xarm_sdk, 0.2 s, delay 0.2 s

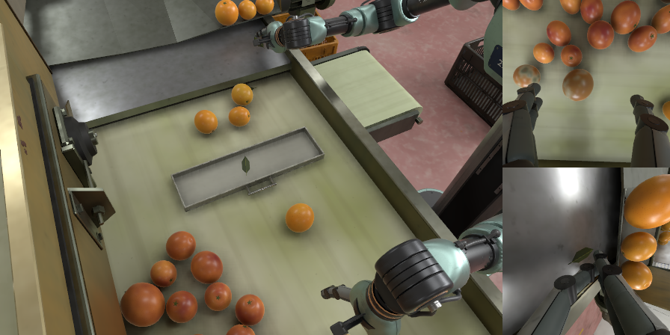R 436 -635 76, 1 -79 -61, 0 -61 79, 0, tips 0 18 141, 12 19 157, -12 22 158. L 701 237 157, 16 0 -99, 0 -100 0, 126, tips 0 75 145, 12 -74 147, -12 -74 147. Camera 923 312 874, -24 -52 -82, -91 42 0
right.set_servo_cartesian([436.5, -635.3, 76.2, 127.7, -0.2, 0.6])
right.set_gripper_position(0)
right.move_thumb(0.0, 17.7, 140.8)
right.move_index(11.5, 19.2, 157.4)
right.move_middle(-11.5, 22.0, 157.7)
left.set_servo_cartesian([701.3, 236.7, 156.7, -180.0, -9.2, 0.0])
left.set_gripper_position(850)
left.move_thumb(0.0, 75.1, 145.4)
left.move_index(11.5, -74.1, 146.5)
left.move_middle(-11.5, -74.1, 146.5)

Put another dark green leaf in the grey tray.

right.set_servo_cartesian([445.2, -635.5, 72.3, 129.5, -1.5, -15.7])
right.move_thumb(0.0, 34.7, 124.8)
right.move_index(11.5, 13.6, 156.6)
right.move_middle(-11.5, 18.5, 157.6)
left.set_servo_cartesian([701.9, 236.7, 156.2, -180.0, -9.1, 0.0])
